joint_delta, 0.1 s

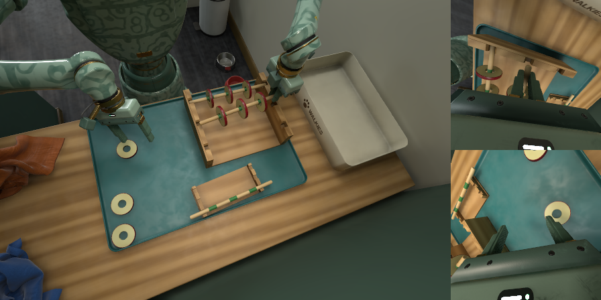R joints 103 36 -92 116 90 -89 -43, 542 -92 903, 44 15 -89, -37 -86 -34, 80. L joints 121 59 -106 96 130 -106 -15, 539 355 938, 4 1 -100, 99 10 4, 10. Torso joints 223. Base. Camera 843 -2 1527, -28 22 -93, 34 93 12

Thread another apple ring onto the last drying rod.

R501495441540436425575500 L478493508482504499442490 B500500500
